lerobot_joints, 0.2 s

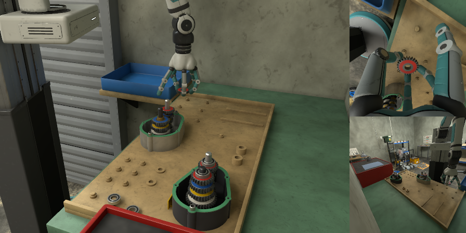R joints -20 48 114 1 18 66, 485 155 89, 0 0 -100, 68 -73 0, 47, tips 0 -31 146, 90 -30 145, 19 25 147, -19 26 146, -92 -30 144. Torso joints 837. Base. Camera 527 -1002 527, -6 90 -43, 100 6 0
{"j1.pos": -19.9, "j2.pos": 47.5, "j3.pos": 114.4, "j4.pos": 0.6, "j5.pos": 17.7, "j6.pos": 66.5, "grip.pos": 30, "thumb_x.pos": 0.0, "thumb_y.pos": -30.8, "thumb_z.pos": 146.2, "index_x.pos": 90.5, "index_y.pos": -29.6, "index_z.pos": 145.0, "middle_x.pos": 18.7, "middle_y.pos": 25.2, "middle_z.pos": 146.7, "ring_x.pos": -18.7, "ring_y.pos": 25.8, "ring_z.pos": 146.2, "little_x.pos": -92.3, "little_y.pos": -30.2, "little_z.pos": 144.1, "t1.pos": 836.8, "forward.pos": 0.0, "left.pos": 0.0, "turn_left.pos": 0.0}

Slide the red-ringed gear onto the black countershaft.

{"j1.pos": -14.9, "j2.pos": 43.0, "j3.pos": 119.6, "j4.pos": 0.1, "j5.pos": 17.2, "j6.pos": 62.0, "grip.pos": 20, "thumb_x.pos": 0.0, "thumb_y.pos": -22.4, "thumb_z.pos": 143.0, "index_x.pos": 90.7, "index_y.pos": -30.0, "index_z.pos": 144.4, "middle_x.pos": 14.2, "middle_y.pos": 18.9, "middle_z.pos": 144.3, "ring_x.pos": -15.2, "ring_y.pos": 21.3, "ring_z.pos": 144.2, "little_x.pos": -91.3, "little_y.pos": -29.8, "little_z.pos": 144.2, "t1.pos": 836.8, "forward.pos": 0.0, "left.pos": -0.1, "turn_left.pos": 0.0}
